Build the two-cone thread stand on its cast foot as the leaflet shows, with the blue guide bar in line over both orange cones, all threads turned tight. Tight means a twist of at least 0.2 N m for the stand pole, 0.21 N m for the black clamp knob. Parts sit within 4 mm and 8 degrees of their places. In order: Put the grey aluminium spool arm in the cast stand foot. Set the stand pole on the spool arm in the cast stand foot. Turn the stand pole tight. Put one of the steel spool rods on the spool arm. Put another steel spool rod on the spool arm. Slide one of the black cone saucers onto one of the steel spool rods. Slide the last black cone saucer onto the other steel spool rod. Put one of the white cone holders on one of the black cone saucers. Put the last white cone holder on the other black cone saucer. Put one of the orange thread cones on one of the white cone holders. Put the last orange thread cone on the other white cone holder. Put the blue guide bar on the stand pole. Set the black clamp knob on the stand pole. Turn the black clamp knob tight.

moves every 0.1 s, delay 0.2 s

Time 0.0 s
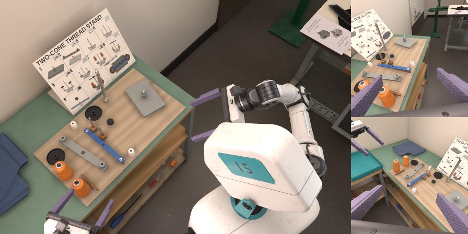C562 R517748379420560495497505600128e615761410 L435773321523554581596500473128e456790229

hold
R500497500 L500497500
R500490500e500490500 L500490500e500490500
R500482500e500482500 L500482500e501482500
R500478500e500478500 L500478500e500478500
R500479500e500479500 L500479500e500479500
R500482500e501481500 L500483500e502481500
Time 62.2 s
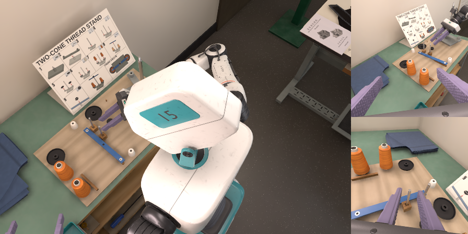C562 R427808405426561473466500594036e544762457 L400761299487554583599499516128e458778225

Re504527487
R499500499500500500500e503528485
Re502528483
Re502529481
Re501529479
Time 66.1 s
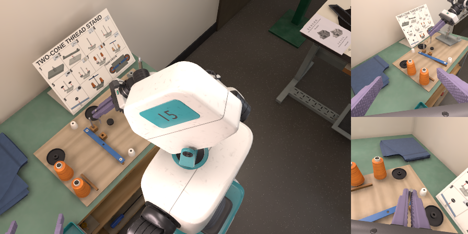C562 R422789412425562477470500596007e537780446 L400761299487554583599500516128e458778225

R514465537500502500500
R517469540
R519476544
R520484546
R521493547e521493504
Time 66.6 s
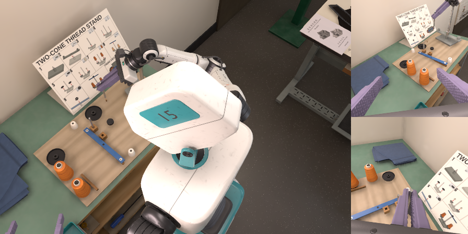C562 R430769432424562479474500596007e544768454 L400761299487554583599499516128e458778225

R521501548
R520511547
R519519545
R517527541
R514532537
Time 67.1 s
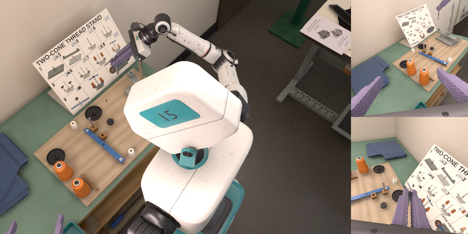C562 R441769458424562479473500596007e556766455 L400761299487554583599500516128e458778225

R511534530
R508533524
R505530516
R503527511500501500500
R502523506
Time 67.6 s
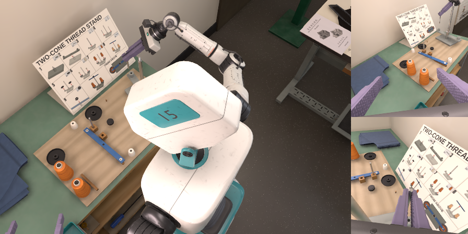C562 R447787475424562479473500596007e560769453 L400761299487554583599499516128e458778225

R501517503
R500509501
hold
hold
hold
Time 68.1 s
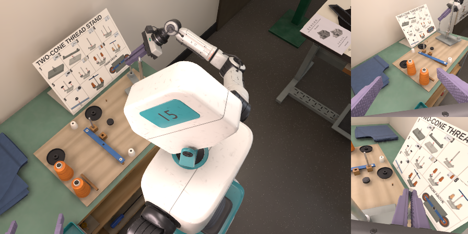C562 R448796478424562480474500597007e560772451 L400761299487554583599500516128e458778225

hold
R500501500
R500503499
R500505499
R500505500
R500505500
R500505500
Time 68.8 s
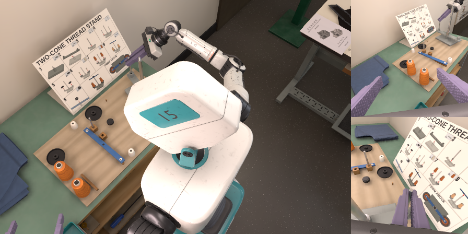C562 R448798478424562480474500597007e561772451 L400761299487554583599500516128e458778225

R500504500
hold
hold
R500505500
R501510500
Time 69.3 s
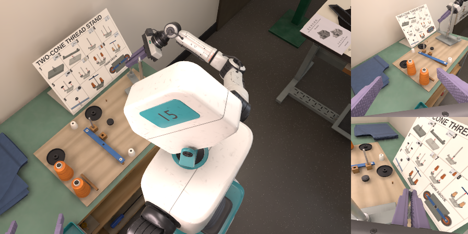C562 R448799478424562480474500597007e561773451 L400761299487554583599500516128e458778225

R501511500e500507496
R500508500500500500517
hold
R500501500
hold
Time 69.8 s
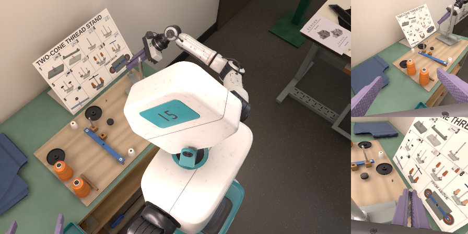C562 R448803478424561480474500597007e560775449 L400761299487554583599500516128e458778225

hold
hold
hold
hold
R508493502 L502506510500500500460
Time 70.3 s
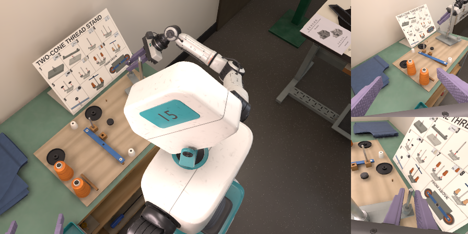C562 R448804478424561480474500597024e560775449 L400761299487554583599500516128e458778225

R517488506 L504512521500501500460
R523490514500501502500 L505515530500501500460
R522495521499501504500 L505517536500501500460
R515502527499500504500 L505519542501501500460
R507508529499499504500 L505521546501502500460
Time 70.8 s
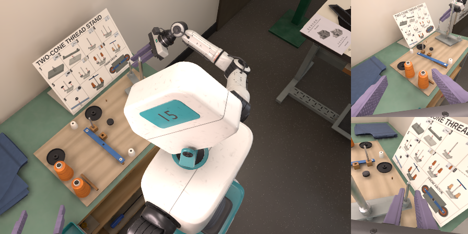C562 R457800483422559480475500597024e567772450 L401768312488555583599499515088e458780226

R501510526499498504500 L505521548501503501469
R498509521499498503500 L505520549501503501500
R498504512500498501500 L506520549501504500500
L506520549500505500500
L505519548500505500500e476507526
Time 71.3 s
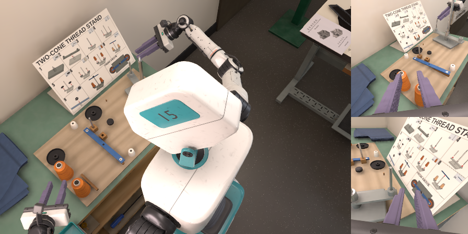C562 R458803495419554477472500596024e559773451 L404778336492554584600500510036e452780229

L505518548501506501500e479515534
L505519550501506501500e481517539
L505519550501506500500e484517542
R500500500 L505518549501506500500e487516544
L505519549500506500500e490514545
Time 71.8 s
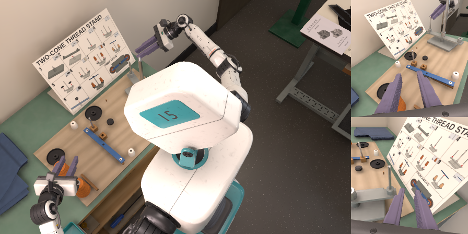C562 R458804496419554477472499596024e557772451 L407790365503553584600500497036e438786249

L504519550500505500500
L504518549500504501500
L504517547500504501500
L504516544501503500500
L503515538501502500500
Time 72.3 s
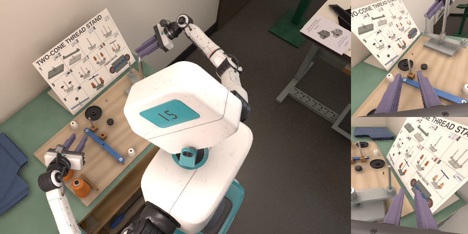C562 R458804496419554477472499596024e557772451 L410800392511554584599500487036e433791273

L503513533500502500500
L502511528
L502509521500501501500
L501505511
hold
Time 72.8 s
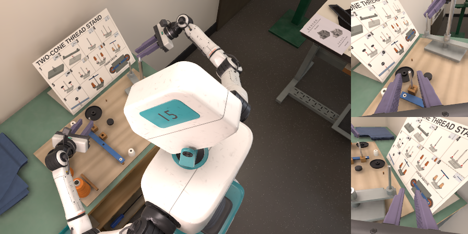C562 R458804496419554477472500596024e557772451 L411807409515553583598500483036e433792288

hold
L500500500
L500502501
L501509506
L502516510500499500500
L503519512
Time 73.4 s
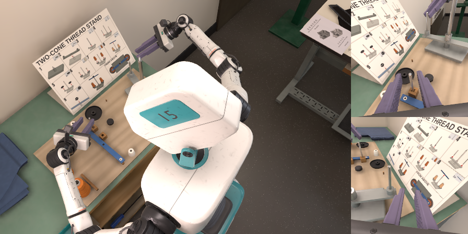C562 R458804496419554477472500596024e557772451 L411808411514553584599500483036e434792290

L503518512
L502514510
L501510507
L500506503
hold
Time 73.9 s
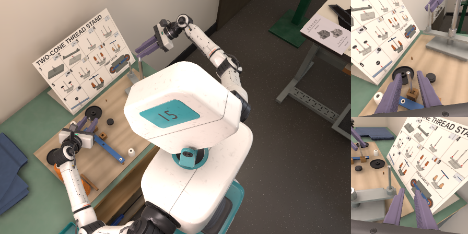C562 R458804496419554477472500596024e557772451 L413817417514553584599500484036e436794294

L500500500
L500500500500500499464
hold
L500499500500500500500
hold
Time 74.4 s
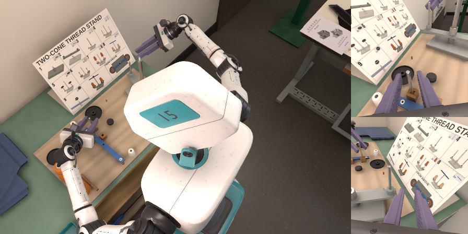C562 R458804496419554477472500596024e557772451 L413818417514553584599500484035e436794294

L500500500
Le503502502
hold
hold
hold
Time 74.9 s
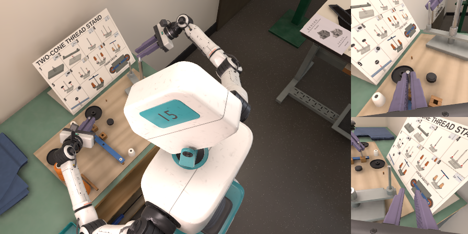C562 R458804496419554477472500596024e557772451 L413818417514553584599500484007e437794295

L500492500
L500483500
L501475500
L505471502
L517470505
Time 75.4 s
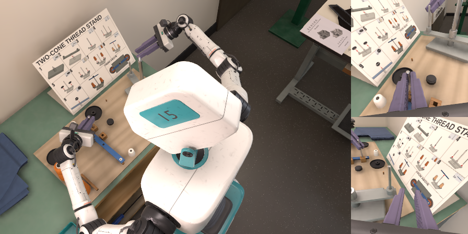C562 R458804496419554477472500596024e557772451 L413813417514553584599500484007e435792295

L529472509500501500500
L538476512500502500500
L542479513501502500500
L545482513501502500500e511505515
L546485512500503499500
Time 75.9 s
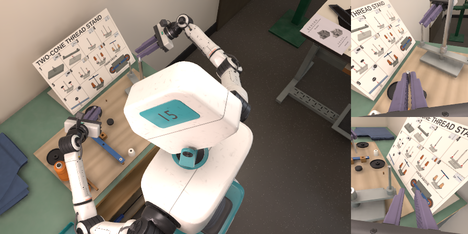C562 R458804496419554477472500596024e557772451 L424799421515553583598500483007e434791298

L547487512500503499500
L547488512500503500500
L547489512500503500500
L547491512
L546494512500502500500
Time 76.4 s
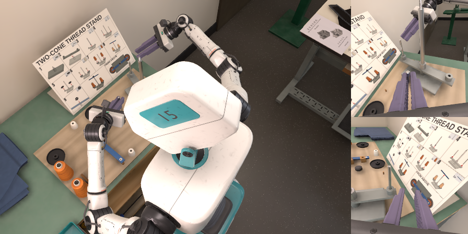C562 R458804496419554477472500596024e557772451 L452790429519553583597500478007e442793309

L544497511e520504518
L539501510500501500500e521505515
L534505509500501500500
L527509507
L520513505
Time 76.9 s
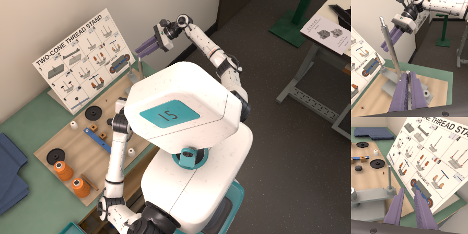C562 R458804496419554477472500596024e557773451 L476789435521553582597500475007e452795318

L511514503
L505513501
L501508500
hold
hold
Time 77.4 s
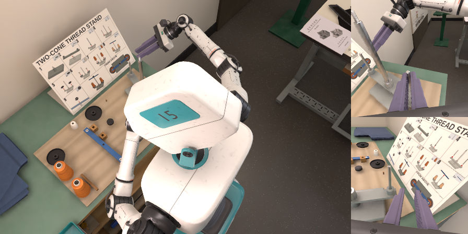C562 R458804496419554477472500596024e557773451 L483796437521553582597500475007e455797318

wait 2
L500502499500501500500
L500503498
L500504499
L500505499
L500506500
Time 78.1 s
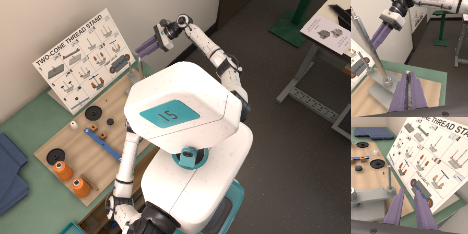C562 R458804496419554477472500596024e557773451 L483797437522553582597500474007e455797317

L500505500
L499504500
hold
hold
hold
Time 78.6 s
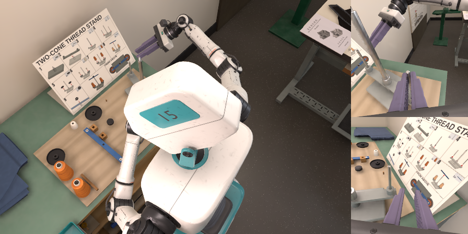C562 R458804496419554477472500596024e557773451 L483799437522553582597500474007e455798316

L500505500
L500510500
L500510500
L500507500500500500517
L500504500
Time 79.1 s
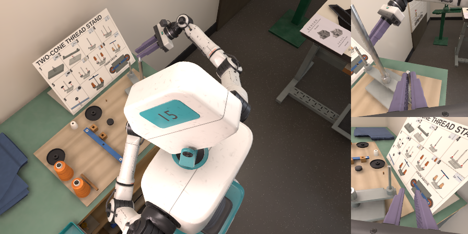C562 R458804496419554477472500596024e557773451 L483802437522553582597500474007e456799315

hold
hold
hold
L500500500
hold
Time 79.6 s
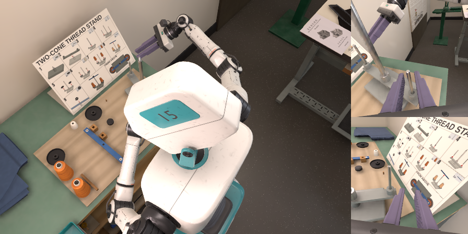C562 R458804496419554477472500596024e557773451 L483803437522553582597500474024e456799314

hold
L497494491
L493489482
L482491479500498500500
L470496481500495500520
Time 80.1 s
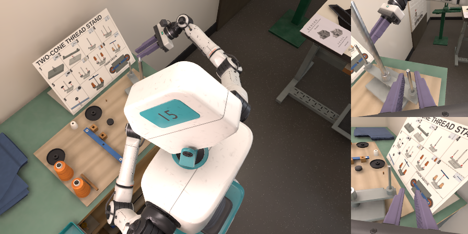C562 R458804496419554477472500596024e557773451 L482801433522553582597500474024e454799312

L460504486500493500500
L453510492500491500500
L450514496500490500500
L450516499500490500500
L450518501500491500500
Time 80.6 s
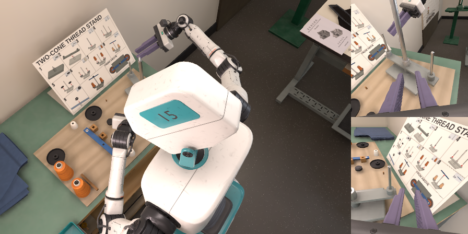C562 R458804496419554477472500596024e557773451 L459804426510553584599500488044e449800301

L450519502500491500500
L451519503500490500500
L452518503500490501500
L455517504500491501500
L458516504500491500500
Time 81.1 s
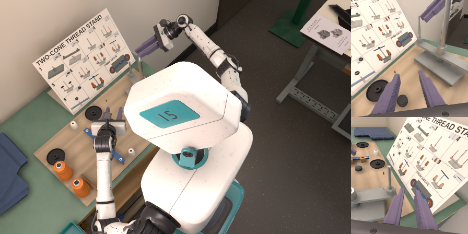C562 R458804496419554477472500596024e557773451 L432814427495553585600500505044e445799298

L463514504500492500500
L468512503500493500500
L474510503500494500500
L479507503500496501500
L488504501500498501500
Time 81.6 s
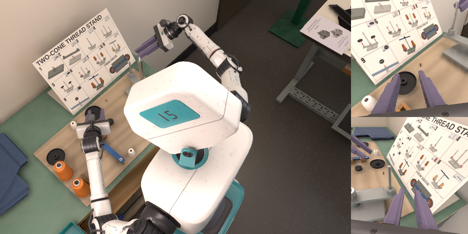C562 R458804496419554477472500596024e557773451 L413822429484553583598500519044e444798301

hold
hold
hold
L499508506500499500500
L498517511
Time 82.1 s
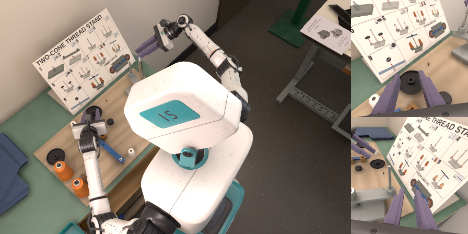C562 R458804496419554477472500596024e557773451 L410823429482553583598500521044e443797302

L498519512
L498517511
L498514509
L499510507
L499506503
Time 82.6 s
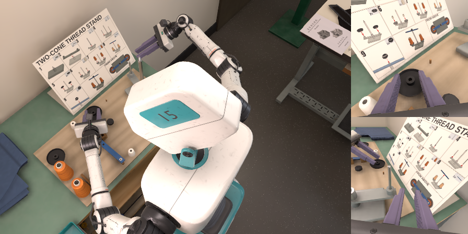C562 R458804496419554477472500596024e557773451 L409832435482553583598500521044e445796308

hold
hold
L501500500500500499465
hold
hold
hold
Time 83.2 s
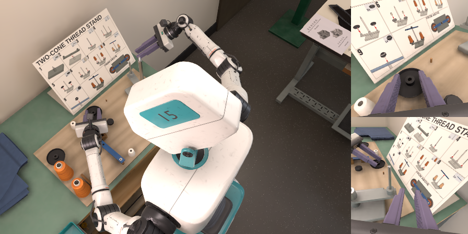C562 R458804496419554477472500596024e557773451 L409833436482553583598500522042e445796309

hold
hold
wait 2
L500491500
L501482500
L506476501500501500500
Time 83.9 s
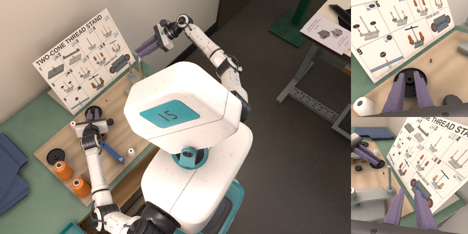C562 R458804496419554477472500596024e557773451 L409832436482553583598500522021e445796309

L513473502500504500500
L524471503500506500500
L534471504500509500500
L541471504500511500500e500498503
L544472504500513500500
